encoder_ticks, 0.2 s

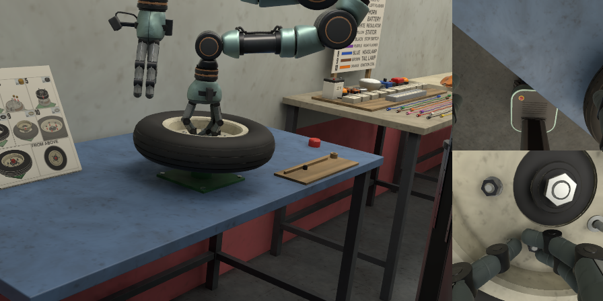R joints 21 -3 63 -3 -83 162, 527 -214 138, 0 0 -100, -94 -33 0, 6, tips 0 -14 145, 12 2 142, -12 15 147. L joints 49 -15 46 -10 -96 101, 638 91 314, 0 0 -100, 0 -100 0, 126, tips 0 75 145, 12 -74 147, -12 -74 147. Torso joints 939. Base. Camera 506 1303 528, -3 -96 -27, -100 1 9
2285,2015,2762,2016,1103,3890,6,0,-14,145,12,2,142,-12,15,147,2606,1875,2570,1935,958,3193,126,0,75,145,12,-74,147,-12,-74,147,939,0,0,2048

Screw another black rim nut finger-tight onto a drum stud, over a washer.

2281,2013,2767,2014,1096,3800,18,0,-16,145,12,26,149,-12,15,146,2605,1875,2574,1934,956,3192,126,0,75,145,12,-74,147,-12,-74,147,938,0,0,2048
